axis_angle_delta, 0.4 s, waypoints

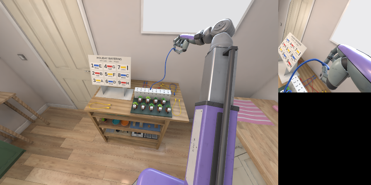R 674 182 1478, 11 47 -88, 72 57 39, 0, tips 17 37 103, 19 59 104, 7 32 70, -7 29 63, -17 31 56. Base. Head 18 43. Camera 35 198 1686, 70 23 -68, 31 -95 0

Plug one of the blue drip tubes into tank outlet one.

position: -1.0 0.3 -1.6; rotation: -0.94 -0.22 0.27 0.2; gripper: 0.0; thumb: 0.1 0.9 -0.6; index: 0.2 -0.9 -0.5; middle: 0.0 0.0 0.0; ring: 0.0 0.0 0.0; little: 0.1 0.0 0.0
base: 0.0 0.0 0.0
